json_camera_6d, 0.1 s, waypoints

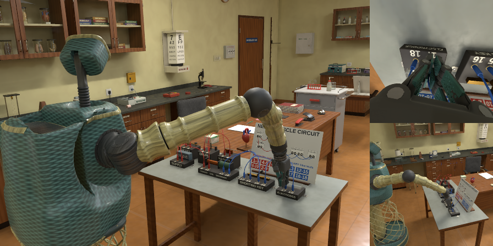R 522 313 1725, 22 90 37, -61 -17 77, 5. Base. Camera 817, -4 -97 -24
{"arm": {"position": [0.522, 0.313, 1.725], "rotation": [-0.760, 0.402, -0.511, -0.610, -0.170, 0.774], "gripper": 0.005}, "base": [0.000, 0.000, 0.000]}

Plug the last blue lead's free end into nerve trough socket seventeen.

{"arm": {"position": [0.522, 0.327, 1.728], "rotation": [-0.766, 0.375, -0.522, -0.611, -0.170, 0.773], "gripper": 0.000}, "base": [0.000, 0.000, 0.000]}
